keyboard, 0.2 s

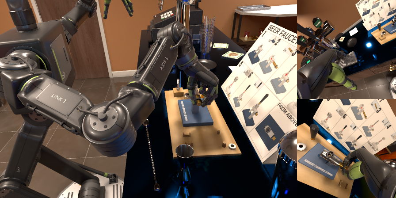R 132 357 542, -12 99 -9, 99 12 0, 12, tips 15 33 124, 23 62 125, 6 58 125, -10 43 56, -22 42 51. L -152 156 999, 0 100 0, -99 0 -14, 96, tips 15 12 123, 21 -106 124, 4 -106 125, -13 -107 122, -28 -104 102. Base. Camera 1406, -4 53 85, 100 8 0

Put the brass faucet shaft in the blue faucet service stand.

R> w12 x12
